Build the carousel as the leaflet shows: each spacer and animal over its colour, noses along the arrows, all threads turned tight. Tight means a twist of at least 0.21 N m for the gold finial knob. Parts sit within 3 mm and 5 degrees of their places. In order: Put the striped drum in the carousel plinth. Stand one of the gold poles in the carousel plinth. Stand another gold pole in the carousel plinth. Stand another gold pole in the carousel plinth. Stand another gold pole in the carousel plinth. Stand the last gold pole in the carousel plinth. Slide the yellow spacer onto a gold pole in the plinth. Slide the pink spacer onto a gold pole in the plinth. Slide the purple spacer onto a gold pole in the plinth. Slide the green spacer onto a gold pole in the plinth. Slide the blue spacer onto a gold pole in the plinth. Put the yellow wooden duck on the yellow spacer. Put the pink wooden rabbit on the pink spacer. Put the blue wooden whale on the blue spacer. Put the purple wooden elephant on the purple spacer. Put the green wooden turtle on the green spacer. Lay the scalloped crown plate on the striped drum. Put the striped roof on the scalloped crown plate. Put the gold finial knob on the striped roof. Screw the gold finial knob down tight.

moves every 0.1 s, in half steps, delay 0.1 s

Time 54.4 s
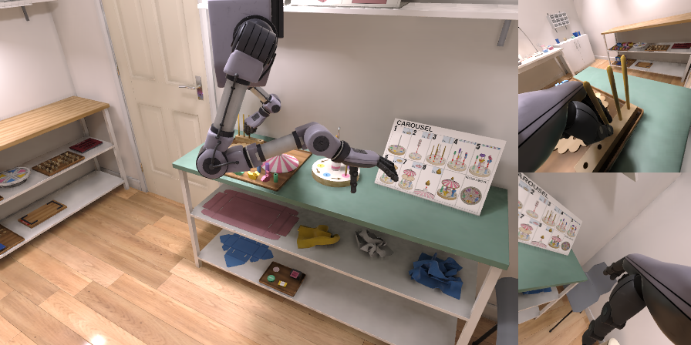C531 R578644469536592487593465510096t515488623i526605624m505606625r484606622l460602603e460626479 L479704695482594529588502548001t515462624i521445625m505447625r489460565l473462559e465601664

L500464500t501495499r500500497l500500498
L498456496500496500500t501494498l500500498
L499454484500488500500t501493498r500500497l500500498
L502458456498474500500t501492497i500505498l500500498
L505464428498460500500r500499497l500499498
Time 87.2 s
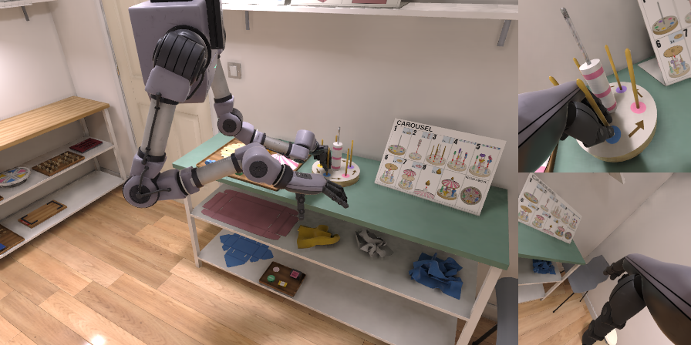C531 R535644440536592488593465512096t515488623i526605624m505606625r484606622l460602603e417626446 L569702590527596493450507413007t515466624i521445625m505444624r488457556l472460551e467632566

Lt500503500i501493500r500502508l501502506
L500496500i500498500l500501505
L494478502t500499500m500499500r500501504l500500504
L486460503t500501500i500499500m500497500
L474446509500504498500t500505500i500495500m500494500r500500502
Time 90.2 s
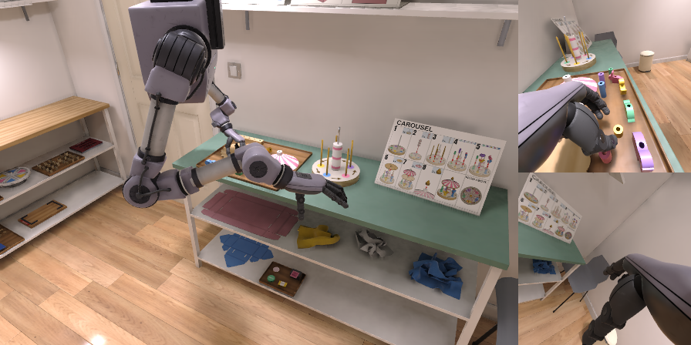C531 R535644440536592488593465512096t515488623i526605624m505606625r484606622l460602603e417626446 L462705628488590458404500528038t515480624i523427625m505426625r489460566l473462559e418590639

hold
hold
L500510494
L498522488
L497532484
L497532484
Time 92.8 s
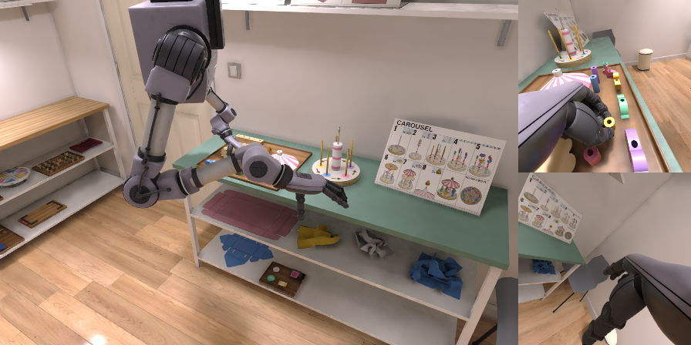C531 R535644440536592488593465512096t515488623i526605624m505606625r484606622l460602603e417626446 L462712624487590458404500528012t515467624i522437626m505442625r489460563l473462556e417597634

L578460491500492498500
L596458492500490500500
L604456490502490500500
L606456490502490498500
L606456490502490498500
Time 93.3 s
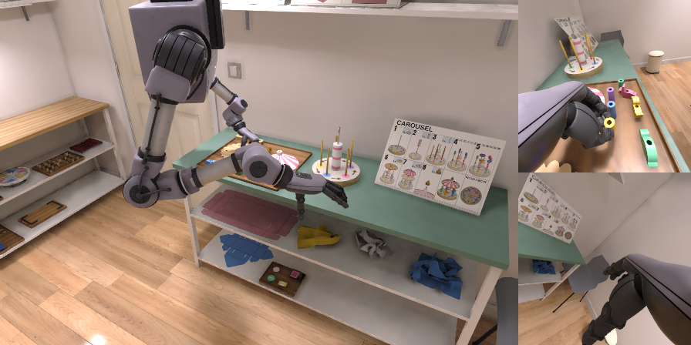C531 R535644440536592488593465512096t515488623i526605624m505606625r484606622l460602603e417626446 L484701623490591459402499521012t514468624i522438626m505443625r488459561l473461555e421590640

L608456490502488498500t501494499
L609458488502488498500m500501499l500500499
L609458488504488498500i500504499r500500499
L608458490504490498500
L608460490502490500500l500500499
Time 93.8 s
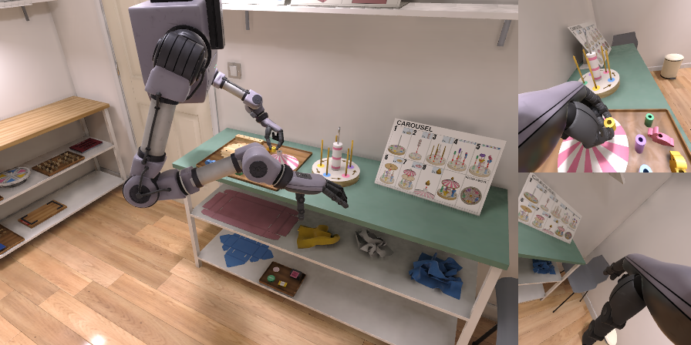C531 R535644440536592488593465512096t515488623i526605624m505606625r484606622l460602603e417626447 L513689620495592460401500512012t515467624i522438626m505443625r488459560l473461554e427596639

L610460490502488500500t501496499
L606460490502488498500
L606460490504490498500m500499500l500500501
L608460490504490500500t501495499
L598464490502490500500m500501500
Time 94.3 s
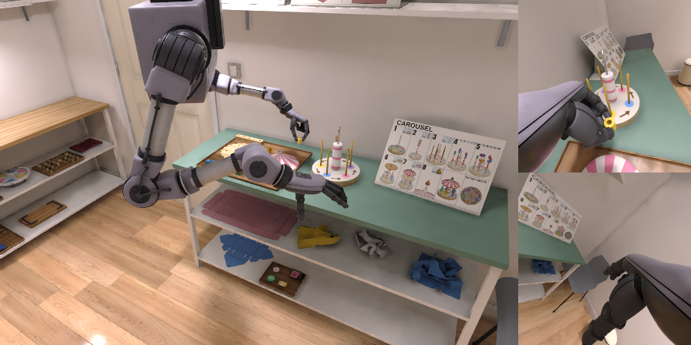C531 R535644440536592488593465512096t515488623i526605624m505606625r484606622l460602603e417626447 L543677618499592462400500502011t515467624i522438626m505444624r488459560l473461554e442610630

L590470492502490498500
L572478495502492498500l500500499
L554486494502496500500i500505499
L532494497502498500500t501496499i500504499m500499500
L512498498
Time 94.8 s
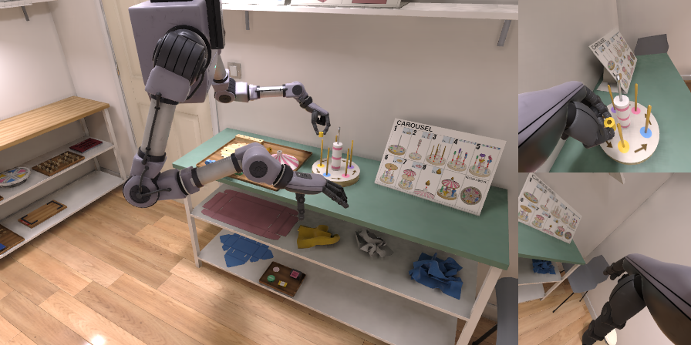C531 R535644440536592488593465512096t515488623i526605624m505606625r484606622l460602603e417626447 L566670616502593463400500495011t515467624i522438626m505444624r488459560l473461554e460619620

Ll500500501
hold
Lr500500501
L496502490
L491504478498500498500
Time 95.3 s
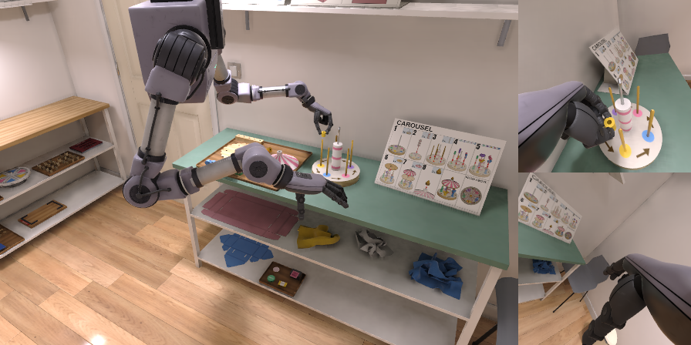C531 R535644440536592488593465512096t515488623i526605624m505606625r484606622l460602603e417626446 L567670616502593463400500495012t515467625i522438626m505443624r488459560l473461555e462619619

L491510478
L496514490
L500514498500500498500
L500510500
L498510500
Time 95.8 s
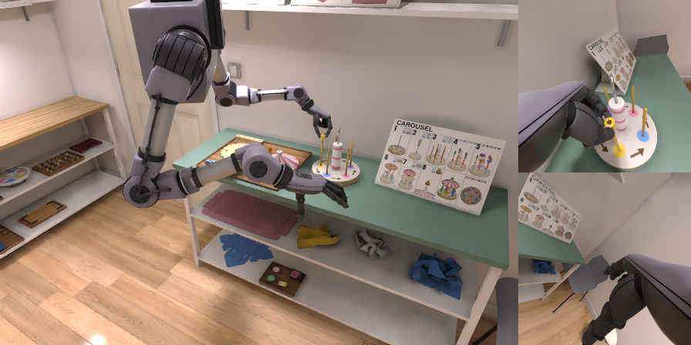C531 R535644440536592488593465512096t515488623i526605624m505606625r484606622l460602603e417626446 L566672612503593463400502495012t515467625i522438626m505443624r488459561l473461555e460621616

L500508500
L502506500
hold
hold
hold
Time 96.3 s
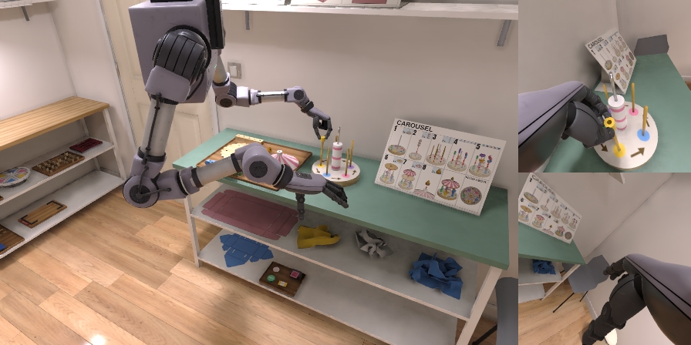C531 R535644440536592488593465512096t515488623i526605624m505606625r484606622l460602603e417626446 L566674612504593463400502495012t515467625i522438626m505443624r488459561l473461555e460622615

L498520500
L498544500
L500564498
L502574500
L500580500
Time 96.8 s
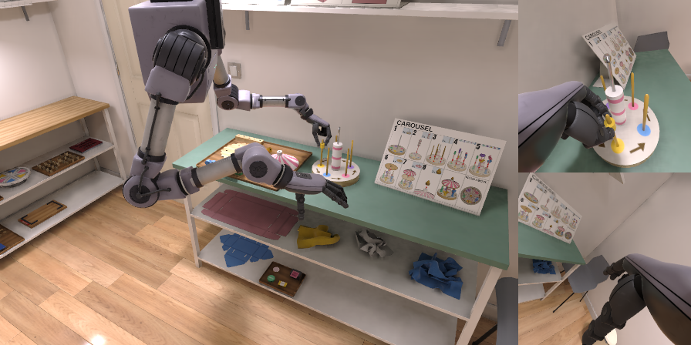C531 R535644440536592488593465512096t515488623i526605624m505606625r484606622l460602603e417626447 L566685612503593462400502495012t515467625i522438626m505443624r488459561l473461555e462623612

L498580500502498500500t501495499m500501500
L500574500t501494499i500506499m500502500r500500499l500500499
L500566498
L500548500i500506498
L500530500t501496499i500504499
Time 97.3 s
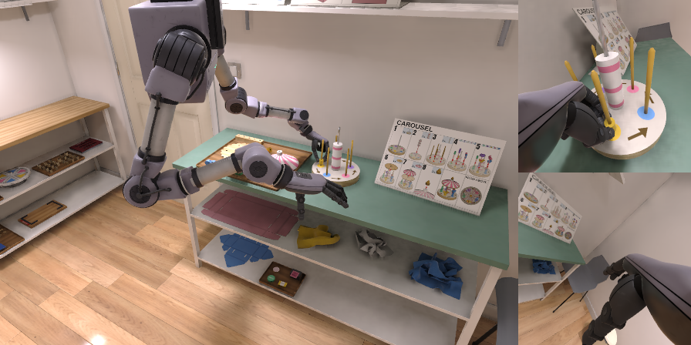C531 R535644440536592488593465512096t515488623i526605624m505606625r484606622l460602603e417626447 L566705612504593463400502494011t515467625i522438626m505445625r488459560l473461554e471625605

L500516500t500498500i500501500m500500499
Lt500500499i500499500m500499500
Lt500501500i500499500m500498500
L500500500i500499500
Lt500501500i500499500m500498500
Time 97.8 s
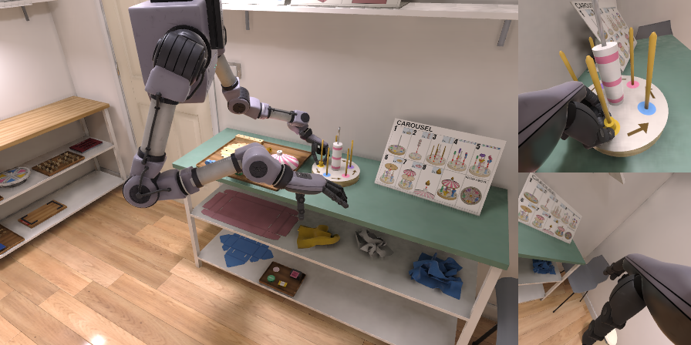C531 R535644440536592488593465512096t515488623i526605624m505606625r484606622l460602603e417626447 L566708612504593463400502494013t515468625i522437626m505444624r488459560l473461554e474625604

Lt500503500i500497500m500496500
Lt500506500i501494500m500491501r500500502l500500502
Lt500507500m500489501r500501504l500501504
Lt500504500i500497500r500501505l500501504
Li500499499m500494500r500501504l500501503
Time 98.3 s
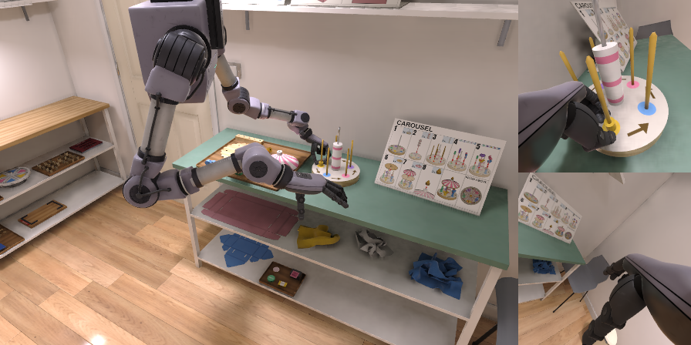C531 R535644440536592488593465512096t515488623i526605624m505606625r484606622l460602603e417626446 L566708612504593463400502494027t515475625i522431626m505434625r489459562l473462556e473625604

Li500500499l500500502
hold
Lm500500501r500500501l500500501
L500496502
L500480508
L495460518t500501500i500499500m500499500
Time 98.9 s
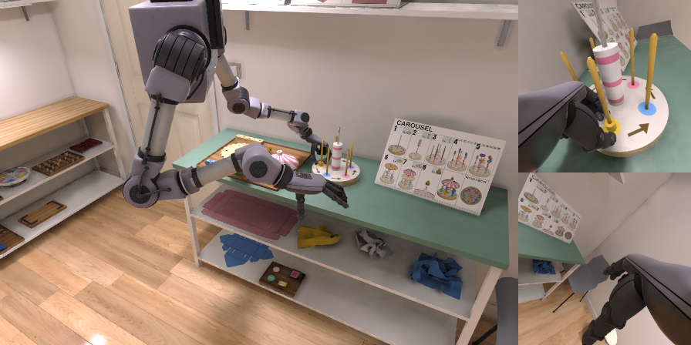C531 R535644440536592488593465512096t515488623i526605624m505606625r484606622l460602603e417626446 L566707612504593463400502494030t515475625i522431625m505430626r489460566l473462559e473625604

L479450527t500504499i500496500m500496499
L457448532
L424456537m500497500
L398464542t500502500
L388472542498504502500
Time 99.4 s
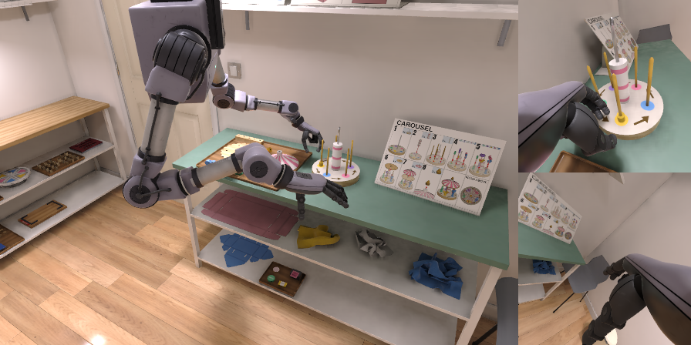C531 R535644440536592488593465513096t515488623i526605624m505606625r484606622l460602603e417626446 L554694621504593464400502494037t515479624i523427625m505427625r489460566l473462559e457622615

L388474542498508502500
L386476543496516500500
L384478543496522500500
L386482541496524502500
L386490537494526502500
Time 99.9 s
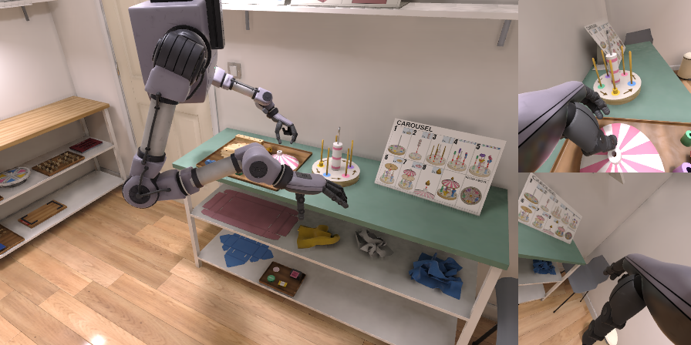C531 R535644440536592488593465513096t515488623i526605624m505606625r484606622l460602603e417626446 L522687632499593463400501507038t515480624i523427625m505426625r489460566l473462559e434600639

L382498535494526502500
L385504529496524502500
L383514523496526502500
L385524517496526502500
L383536511496526502500
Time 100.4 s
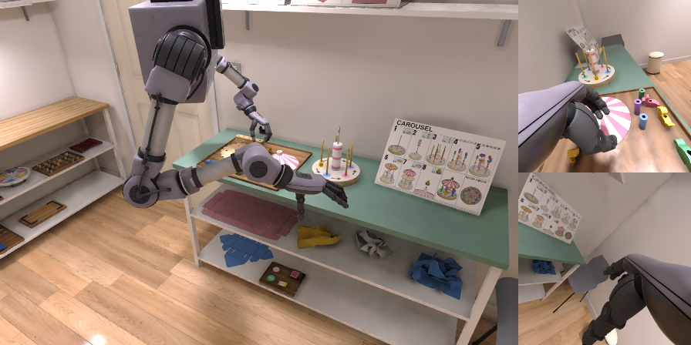C531 R535644440536592488593465513096t515488623i526605624m505606625r484606622l460602603e417626446 L490689639489591461405501530038t515480624i523427625m505426625r489460566l473462559e433579650

L390544506496524504500
L400546502498522504500
L414544501498520502500
L436540497498516502500
L456532496500512502500
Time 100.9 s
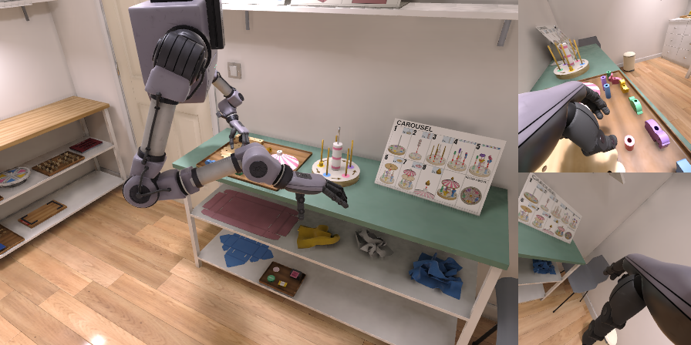C531 R535644440536592488593465512096t515488623i526605624m505606625r484606622l460602603e417626446 L463700640480590462412501548038t515480624i523427625m505426625r489460566l473462559e426588644

L478518497
hold
hold
hold
L496514496
L494530490
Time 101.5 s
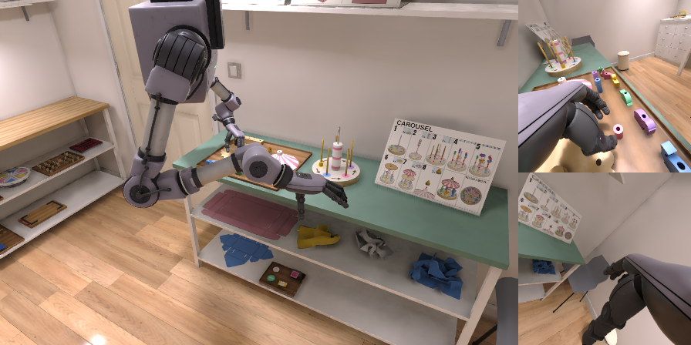C531 R535644440536592488593465512096t515488623i526605624m505606625r484606622l460602603e417626446 L459703639478590463414500552038t515480624i523427625m505426625r489460566l473462559e425592641

L493536486498502502500
L492534488
L494528492
L494520492t500498500i500501500m500502500
L498510496t500495500i500505500m500505500
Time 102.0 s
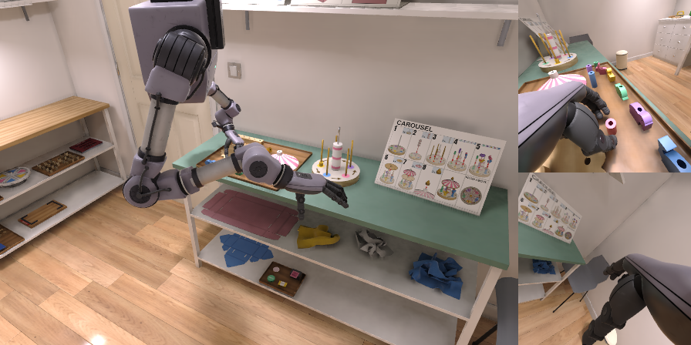C531 R535644440536592488593465512096t515488623i526605624m505606625r484606622l460602603e417626447 L457712636477589462415500552038t515480624i523427625m505426625r489460566l473462559e427601635

Lm500505500
Lt500496500i500505500m500505500
L500500500t500496500i500505500m500505500
Li500505500m500505500
Lt500497500i500505500m500505500
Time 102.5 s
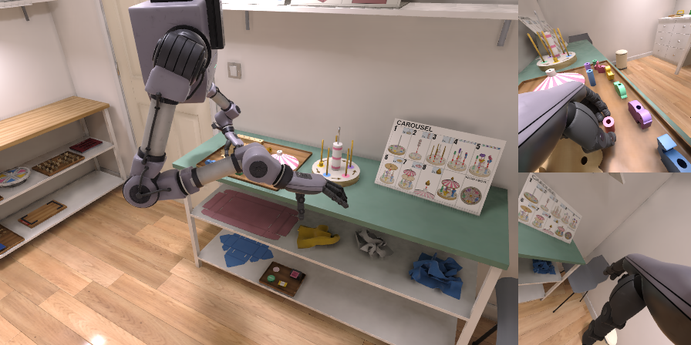C531 R535644440536592488593465512096t515488623i526605624m505606625r484606622l460602603e417626446 L457713635477590462415500552027t515474624i522433625m505433625r489460566l473462559e427603634

Lt500496500i500505500m500505500
Li500505500m500505500
Lt500496500i500505500m500506500
Lt500501500i500501500m500506500
Lm500506500
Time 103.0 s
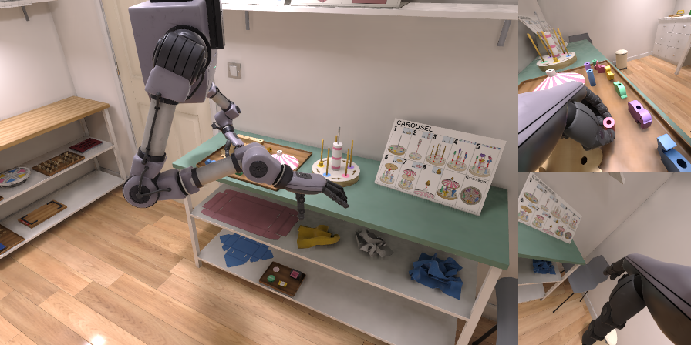C531 R535644440536592488593465512096t515488623i526605624m505606625r484606622l460602603e417626446 L457713635477590462415500552015t515470624i522439626m505441626r489460566l473462559e427603634

Lm500506500
Lt501497499i500502499m500501499
Lt501493499i500504499m500500499r500500498l500500499
Lr500500497l500500497
L500498500m500501499
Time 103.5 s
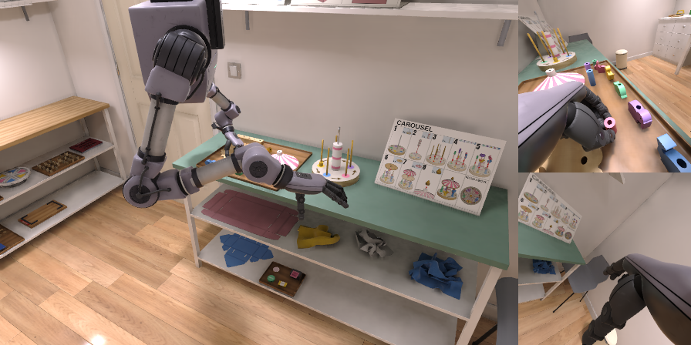C531 R535644440536592488593465512096t515488623i526605624m505606625r484606622l460602603e417626446 L457713635477590462415500552013t515471624i522440625m505446625r489460566l473462559e427603634

L498486502502498502500t500496499r500500497
L490474504502498508500r500499498l500499498
L474478509503496520500r500499498
L457490514509492534500
L447494522514486545500
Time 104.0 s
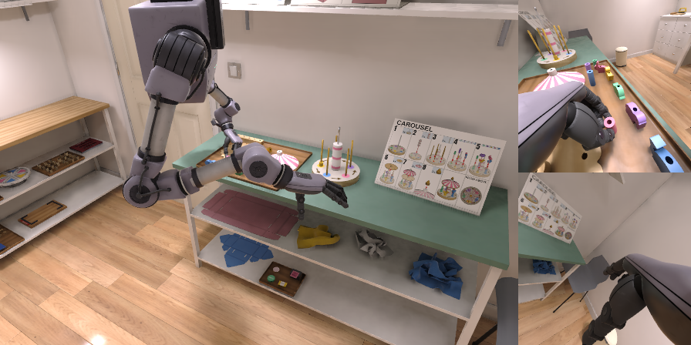C531 R535644440536592488593465512096t515488623i526605624m505606625r484606622l460602603e417626446 L454709637470588463414492551011t514470624i522440626m505446625r489459562l473461555e424597637

L445494532520484547500
L450492538524482545500
L456490540530478543500
L468490545537474538500t501495499i500504499r500500499
L476488549539472532500t501494499i500505499l500500499
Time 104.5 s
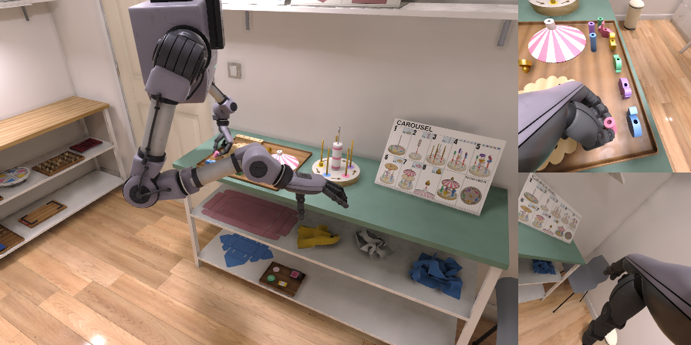C531 R535644440536592488593465512096t515488623i526605624m505606625r484606622l460602603e417626446 L439707646440575472420448530011t514470624i522440626m505446625r489459561l473461555e419589640

L488486552543472526500r500499498
L502486550545470518500
L516484547548468508500
L528482543550468498500
L545482536547468488500
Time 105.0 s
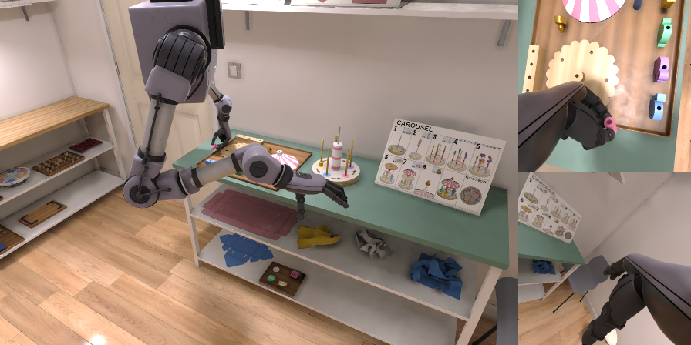C531 R535644440536592488593465512096t515488623i526605624m505606625r484606622l460602603e417626446 L437703660431571482431429483011t514469624i522440626m505446625r488458559l473461554e415582642

L557480526543468478500
L569478515537470469500
L578476501532472461500
L585474483524474453500
L587472468516476449500
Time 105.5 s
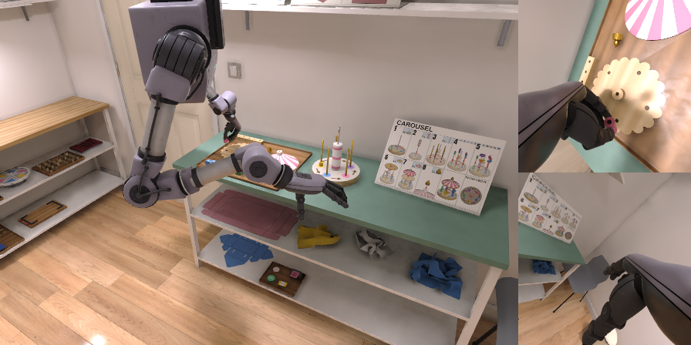C531 R535644440536592488593465512096t515488623i526605624m505606625r484606622l460602603e417626446 L454697666453588494431459441011t514469624i522440626m505446625r488458559l473461554e412579642

L586472449506478446500
L585472433496482446500
L575472419488484447500
L566472413482488451500
L552476412478492457500
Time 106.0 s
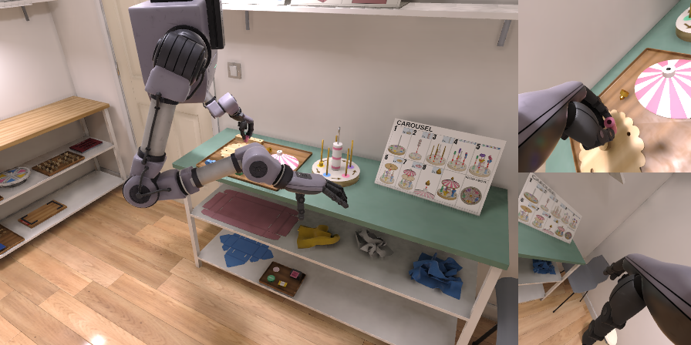C531 R535644440536592488593465512096t515488623i526605624m505606625r484606622l460602603e417626447 L479689651500600493433495426011t514469624i522440626m505446624r488458559l473461554e406581637

L537482417475494465500
L525490431479496473500
L516494449483498481500
L509498474490498492500
L504500492
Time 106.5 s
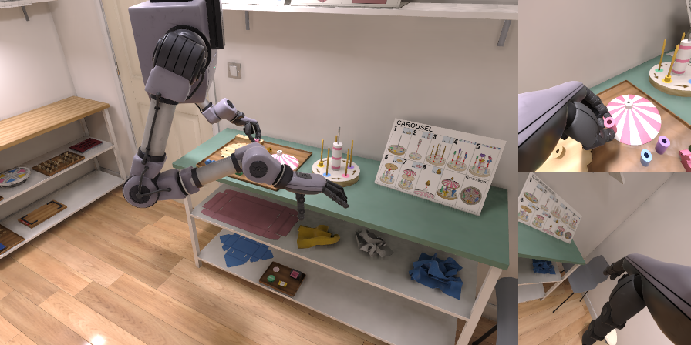C531 R535644440536592488593465512096t515488623i526605624m505606625r484606622l460602603e417626447 L489685630529592476436500423011t514469624i522440626m505446625r488458559l473461554e401586630

L502500498498500500500
hold
hold
B501500500
B506497500
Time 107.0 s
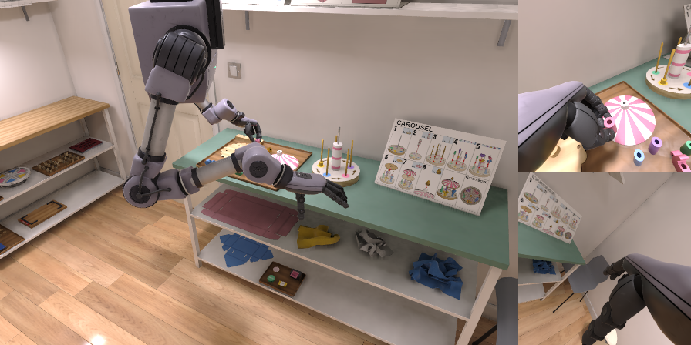C531 R535644440536592488593465512096t515488623i526605624m505606625r484606622l460602603e417626446 L490684629530592474436499423011t514469624i522440626m505446625r488458559l473461554e401587630

B515491500
B526485499
B536479499
L502500500 B544474499
B549471499
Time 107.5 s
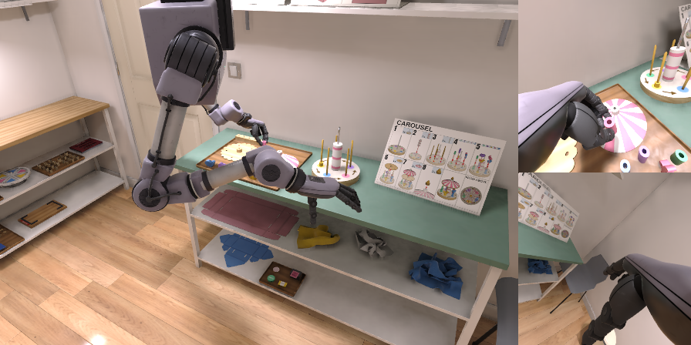C531 R545644434536592488593465512096t515488623i526605624m505606625r484606622l460602603e427626441 L500684623530592474436499423011t514469624i522440626m505446625r488458559l473461554e411587624

B554469499
B556467499
B554468499
B551470499
B547473499
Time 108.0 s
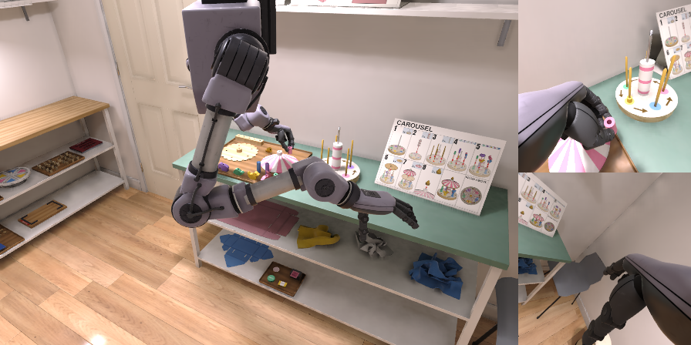C531 R574644416536592488593465512096t515488623i526605624m505606625r484606622l460602603e456626423 L530685605530592474436499423011t514469624i522440626m505446625r488458559l473461554e441586607

B541475499
B533480499
B523487500
B513493500
hold
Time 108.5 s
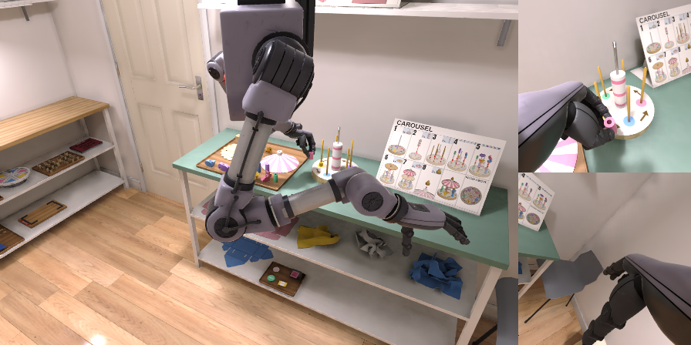C531 R594644403536592488593465512096t515488623i526605624m505606625r484606622l460602603e476626411 L550685593530592474436499423011t514469624i522440626m505446625r488458559l473461554e461586594

hold
hold
hold
hold
hold
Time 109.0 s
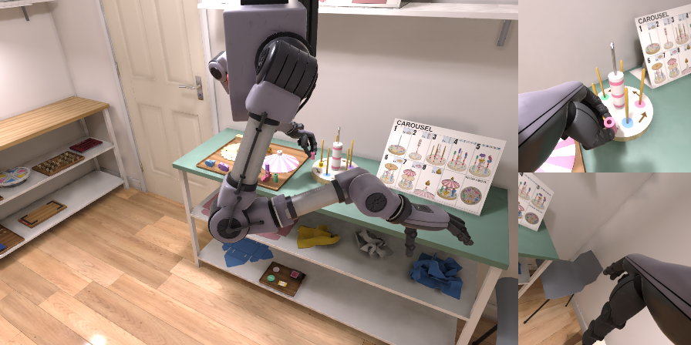C531 R595644403536592488593465512096t515488623i526605624m505606625r484606622l460602603e476626411 L551684593530592474436499423011t514469624i522440626m505446625r488458559l473461554e462586594

L506490492500488500500
L513482484500476500500
L517480471502466500500
L524480463502456500500
L532478453502448500500
